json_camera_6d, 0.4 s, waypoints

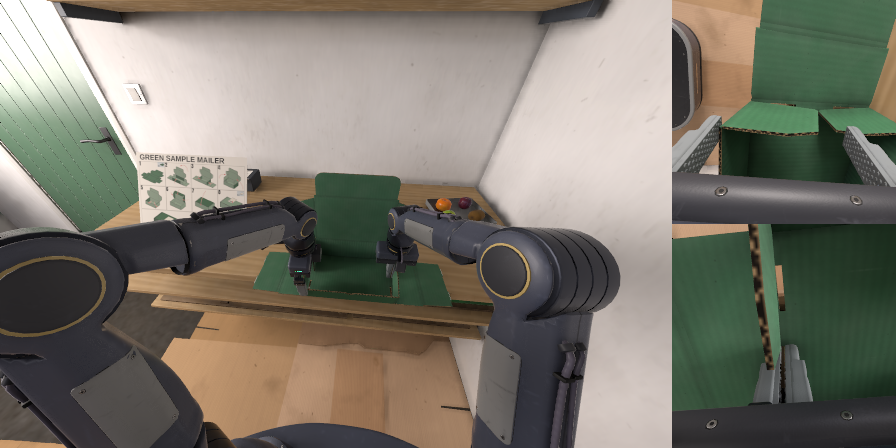R 171 154 701, 0 74 67, -99 -7 7, 2. L -81 130 619, 0 64 77, 5 -77 64, 110. Base. Camera 1415, 1 -79 -61
{"right": {"position": [0.171, 0.154, 0.701], "rotation": [-0.100, 0.670, -0.736, -0.995, -0.068, 0.073], "gripper": 0.002}, "left": {"position": [-0.081, 0.130, 0.619], "rotation": [-0.999, -0.038, 0.032, 0.049, -0.771, 0.635], "gripper": 0.110}, "base": [0.000, 0.000, 0.000]}

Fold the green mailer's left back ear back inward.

{"right": {"position": [0.171, 0.162, 0.706], "rotation": [-0.095, 0.664, -0.742, -0.995, -0.063, 0.072], "gripper": 0.000}, "left": {"position": [-0.079, 0.130, 0.651], "rotation": [-0.999, -0.037, 0.032, 0.049, -0.773, 0.633], "gripper": 0.110}, "base": [0.000, 0.000, 0.000]}
